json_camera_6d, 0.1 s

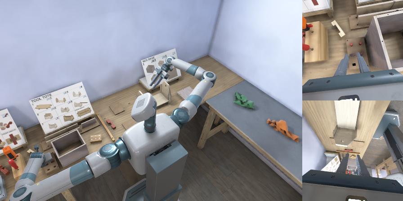R 11 -122 1749, -57 77 30, 53 62 -58, 30. L -760 450 1496, -26 38 89, 83 -38 41, 34. Base. Camera 2342, 3 -70 -71
{"right": {"position": [0.011, -0.122, 1.749], "rotation": [0.633, 0.174, 0.755, 0.526, 0.619, -0.583], "gripper": 0.030}, "left": {"position": [-0.760, 0.450, 1.496], "rotation": [-0.493, -0.843, 0.217, 0.831, -0.381, 0.406], "gripper": 0.034}, "base": [0.000, 0.000, 0.000]}

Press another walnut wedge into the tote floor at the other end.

{"right": {"position": [0.012, -0.122, 1.749], "rotation": [0.632, 0.175, 0.755, 0.526, 0.619, -0.583], "gripper": 0.030}, "left": {"position": [-0.761, 0.452, 1.497], "rotation": [-0.493, -0.843, 0.216, 0.830, -0.381, 0.408], "gripper": 0.034}, "base": [0.000, 0.000, 0.000]}
